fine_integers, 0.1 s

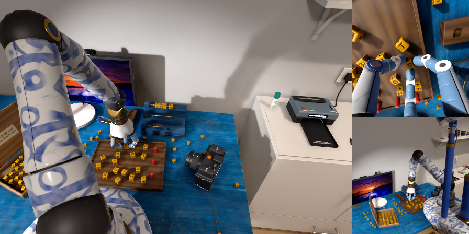R 487 60 37, 8 0 -100, 72 -69 6, 20, tips 0 -18 147, 13 8 145, -17 11 147. Base. Camera -78 -167 731, 73 3 -68, 7 -100 3
48750,5955,3733,28565,12238,1168,1951,0,-1837,14673,1259,771,14527,-1713,1057,14663,0,0,0

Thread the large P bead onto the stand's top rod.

48749,5953,3736,28564,12238,1167,2388,0,-1951,14671,1606,984,14629,-1803,1109,14663,-5,-3,0
